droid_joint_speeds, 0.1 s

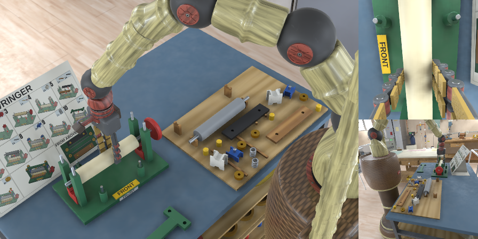R joints -24 40 30 73 0 38 117, 632 268 969, -1 0 -100, 100 -5 0, 43. Torso joints 411. Base. Camera -245 782 2110, 52 -47 -71, -70 -71 -4

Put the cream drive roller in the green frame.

[0.00, 0.00, 0.01, 0.00, 0.00, -0.01, 0.00, 0.74, 0.000, 0.000, 0.000, 0.00]
